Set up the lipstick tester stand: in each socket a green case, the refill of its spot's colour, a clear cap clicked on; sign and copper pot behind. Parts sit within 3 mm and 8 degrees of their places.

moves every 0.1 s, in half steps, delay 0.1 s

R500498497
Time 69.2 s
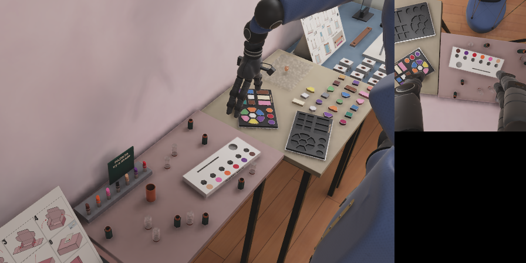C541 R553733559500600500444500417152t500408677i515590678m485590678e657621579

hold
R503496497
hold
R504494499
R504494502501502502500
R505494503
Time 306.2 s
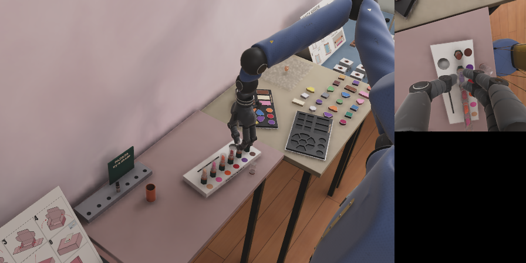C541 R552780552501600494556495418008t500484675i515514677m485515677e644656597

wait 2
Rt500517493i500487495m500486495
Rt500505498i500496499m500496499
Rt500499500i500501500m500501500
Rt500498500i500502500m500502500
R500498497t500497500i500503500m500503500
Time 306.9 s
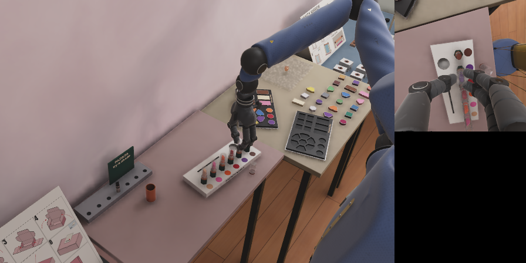C541 R552780552501600494556495418012t500482676i515515678m485516678e644656597

Rt500496500i500505500m500505500
Rt500493500i500509500m500509500
Ri500510500m500509500
Ri500509500m500508500
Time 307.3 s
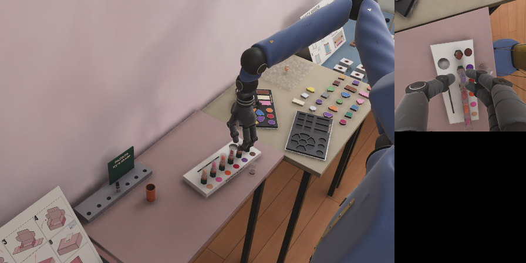C541 R552780552501600494556495418026t500475676i515523677m485524678e644656597

Ri500507501
R502494496i500503501m500502500
R503478497i500498500m500498500
R505462493500502500500i500496500m500497500
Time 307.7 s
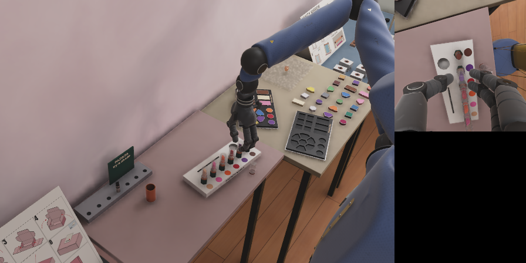C541 R552778552501600494556495418032t500474676i515529678m485528678e645656597

R519448476500512500500
R533450456501522502500
R547482439503532500500e530496501
R554520433503536500500e514510504
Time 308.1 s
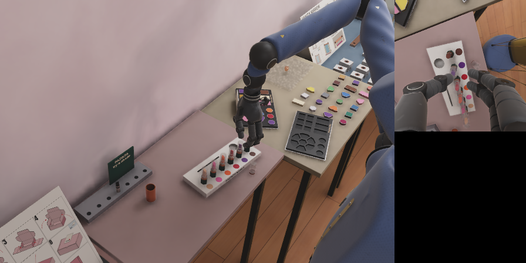C541 R558771544499600496544496410029t500474676i515525678m485526678e650653596

R543546445502532499500e499524508
R525552465500524500500e495528510
R511544482500516500500e491528508
R506528492500508500500
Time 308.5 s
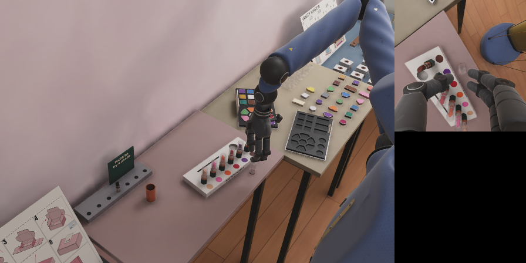C541 R564780537499600497528497404029t500474676i515525678m485525678e649656597

R502516496500504500500
R502508496
hold
R500498497
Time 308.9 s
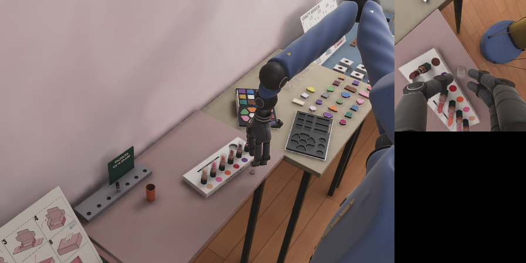C541 R565784536499600497525497403029t500474676i515525678m485525678e647659598

hold
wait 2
R500518497
R500536497
R500538497
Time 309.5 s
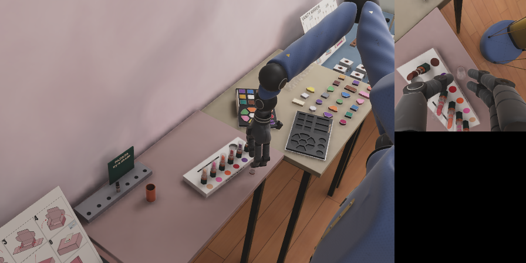C541 R565787536499600497525497403029t500474676i515525678m485525678e646661599

R500526497
R502512496
hold
hold
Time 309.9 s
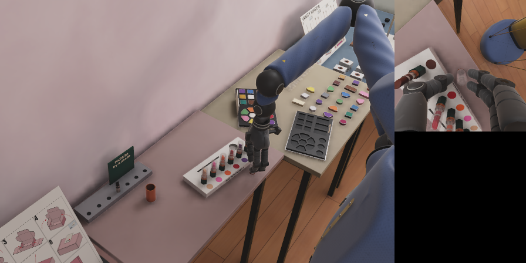C541 R565791536499600497525497403029t500474676i515525678m485525678e644664600

hold
Rt500503500i500496500m500496500
Ri500495500
Rt500504501i500495500m500495500
Rt500504501i500495500m500495500
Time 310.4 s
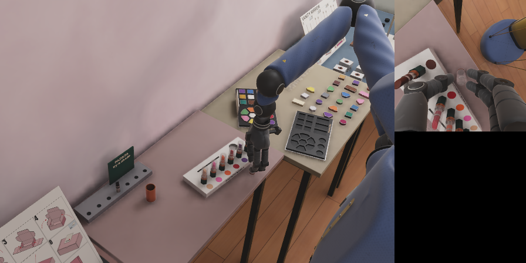C541 R565791536499600497525497403024t500476676i515522678m485523678e644664600

Rt500504500i500495500m500495500
Rt500505500i500495500m500495500
Rt500505500i500495500m500495500
Rt500501500i500495500m500495500
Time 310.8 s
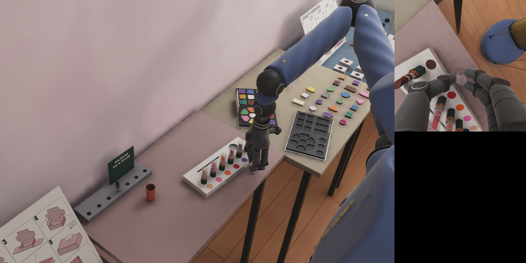C541 R565791536499600497525497403013t500481677i515516678m485517678e644664600

Rt500505498i500496499m500496499
Rt500515493i500489495m500490495
Rt500525488i500483492m500484492
Rt500526487i500482491m500482491
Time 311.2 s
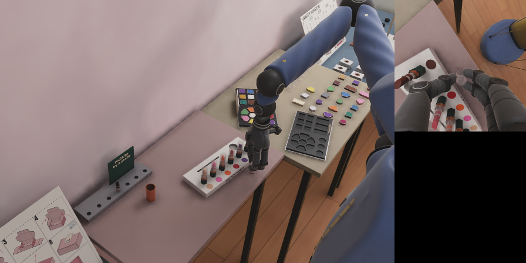C541 R565791536499600497525497403009t500483676i515514678m485515677e644664600

R502494499i500482492m500481492
R500480500500496500500e514490498
R500462503500488500500t500524489e519480494
R498448513500478500500e529476494
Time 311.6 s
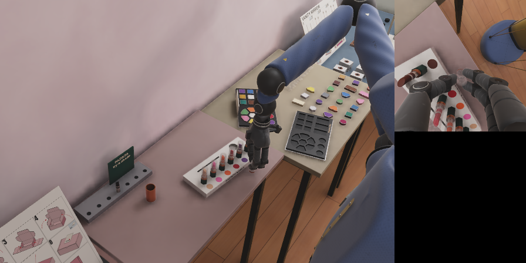C541 R565788537499600497528497404008t500484676i515514678m485515677e646661599

R494442524501470502500
R493444532500466500500
R494448536502464499500
R493452538502464499500
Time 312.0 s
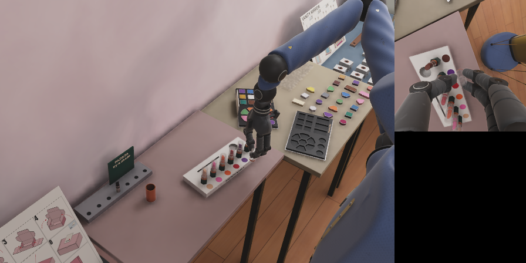C541 R564778542499600496547497412008t500484676i515514678m485515677e651658598

R493454538502462499500e525486495
R491454542500462500500e526484494
R491456542500464500500
R492460543502466499500
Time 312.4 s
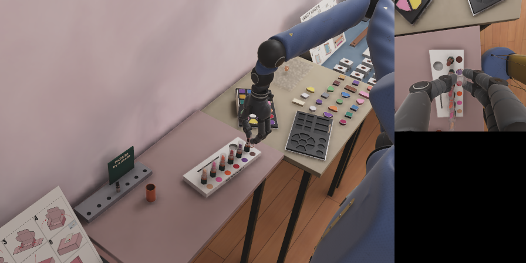C541 R562769551500600496569497428008t500484676i515514678m485515677e657654597

R492470543503470500500
R494488534503478500500
R498506520502486499500
R498514507500492500500
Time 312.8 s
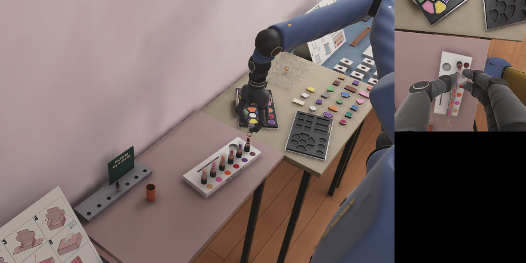C541 R561765560501600497582497443008t500484676i515514678m485515677e659653596

R497512500
R500506497
R502500496503500500500
hold
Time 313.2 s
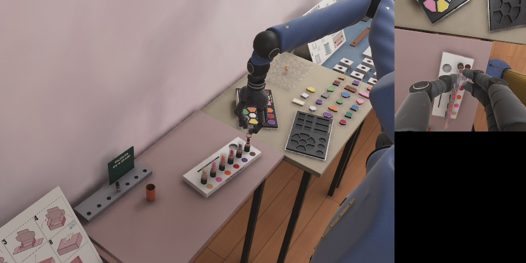C541 R560767561501600497583497445008t500484676i515514678m485515677e659654597

R500496497
hold
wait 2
R500508497497500497500
R500522497496500495500e486506502
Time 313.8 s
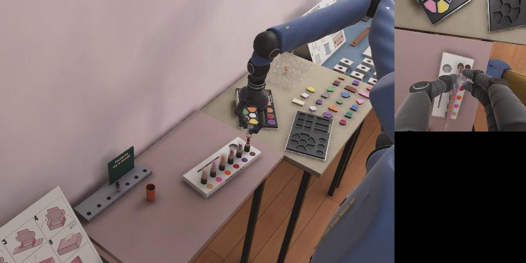C541 R560767561501600497583497445008t500484676i515514678m485515677e658654597

R499532498496500495500
R500534497
R502532496
R502524496
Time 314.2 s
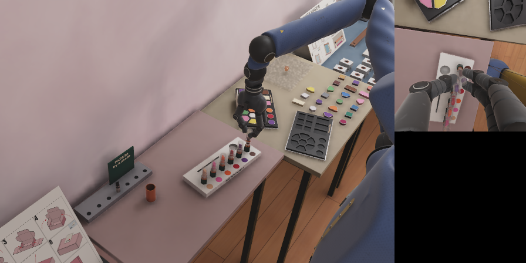C541 R560774561504600495583494445008t500484676i515514678m485515677e655656598

R500514497
R500508497501502502500
R500502497500516500500
R502500499500532500500
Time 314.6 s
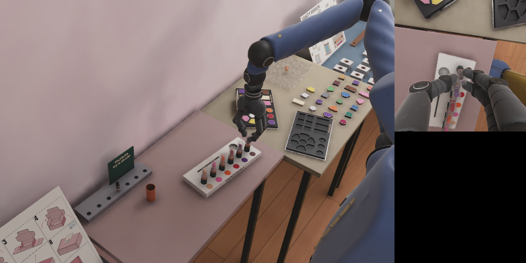C541 R560778561504600495583494444008t500484676i515514678m485515677e655658598

R502500499500540500500e508508501
R502500499500540500500
R502498499500540500500
R502498499500540500500
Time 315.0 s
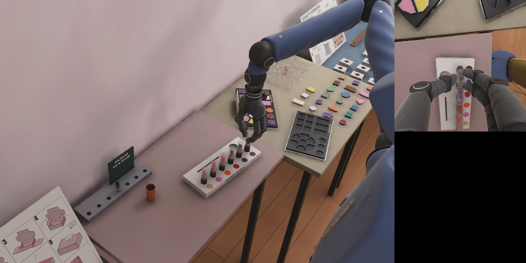C541 R560778561502600494563494423008t500484676i515514678m485515677e657659599

R502500499500540500500
R500500497500538500500
R500500497502524499500
hold
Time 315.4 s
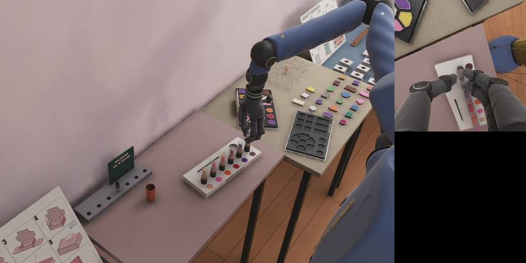C541 R561779561501600493540494408008t500484676i515514678m485515677e658661599

hold
hold
hold
hold
R502500496
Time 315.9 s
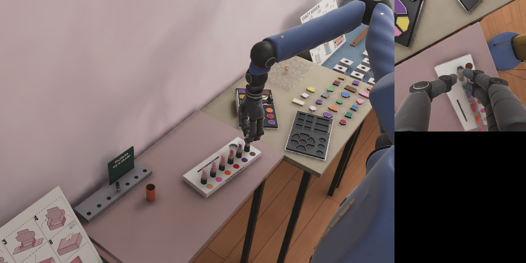C541 R561779561501600494538494408008t500484676i515514678m485515677e658661599

R500504497
R500506497
R500508497e505504503
R500512497e503506503
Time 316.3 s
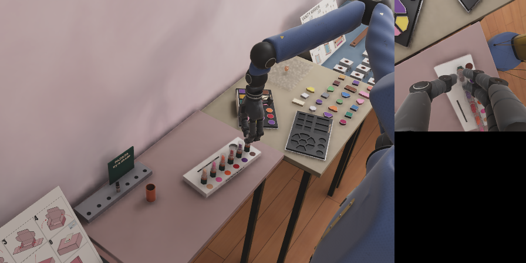C541 R561780561501600494539494408008t500484676i515514677m485515677e658662599

R500514497e503508503
R500518497e501512504
R500518497e501510504
R502522499
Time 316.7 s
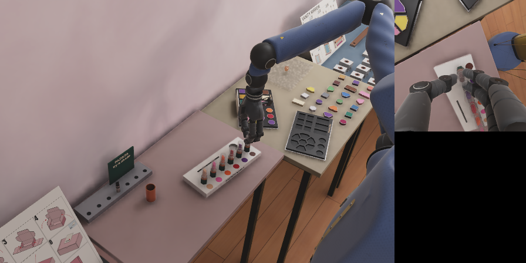C541 R561780561501600494539494408008t500484675i515514677m485515677e657661599

R500498497
hold
R500502497
hold
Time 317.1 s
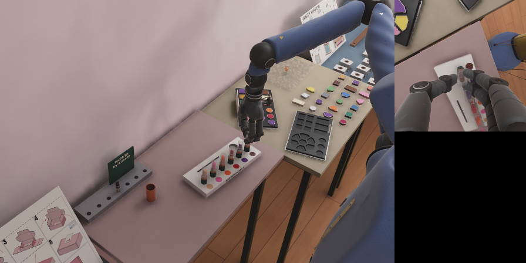C541 R560780561501600494539494408008t500484676i515514677m485515677e657661599

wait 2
R500498497
hold
R500498497
hold
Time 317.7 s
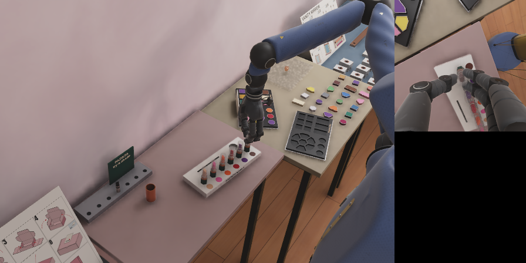C541 R561780561501600494539494408008t500484676i515514677m485515677e657661599

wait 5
Rt500512495i500490496m500490496
Rt500499500i500499500m500499500
Rt500499500i500501500m500501500
R500498497t500498500i500503500m500502500
Rt500497500i500504500m500503500
Rt500492500i500509500m500508500
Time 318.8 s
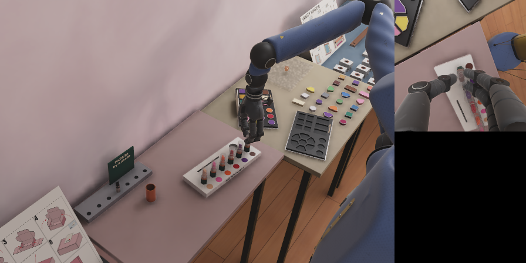C541 R561780561501600494539494408014t500481676i515517677m485518678e657661599

Rt500485500i500519500m500517500
Ri500520500m500519500
Ri500518500m500516500
Ri500504500m500504500
